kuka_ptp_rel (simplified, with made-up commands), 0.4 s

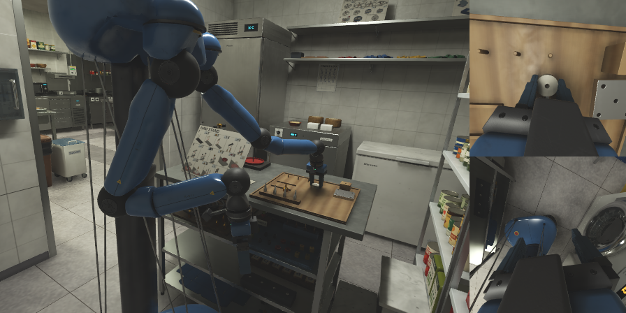R joints 0 -31 140 0 -100 -4, 269 -215 918, 15 0 -99, 8 -100 1, 94. L joints 23 41 46 -10 -72 33, 657 498 888, 18 25 -95, 81 -59 -1, 40. Torso joints 735. Base. Camera 243 -866 1383, -2 96 -26, 100 4 5

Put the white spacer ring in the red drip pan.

R: PTP_REL {A1 -0.01, A2 -0.05, A3 0.02, A4 0.00, A5 0.04, A6 0.01}
L: PTP_REL {A1 1.01, A2 0.74, A3 9.33, A4 0.15, A5 -10.00, A6 -0.87}
L: GRIP(29.8)
